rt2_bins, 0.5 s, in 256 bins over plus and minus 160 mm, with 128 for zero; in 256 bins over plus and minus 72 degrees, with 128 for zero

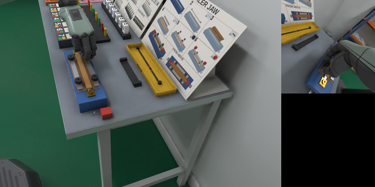R 605 29 877, -1 0 -100, 2 -100 0, 26, tips 19 34 148, 32 79 150, 8 80 150, -14 50 72. Base. Camera 375 -690 1361, 42 61 -68, 86 -51 7

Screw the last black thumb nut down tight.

0 126 127 128 129 128 204 198 128 128 129 128 128 128 128 127 128 129 127 133 128 128 128
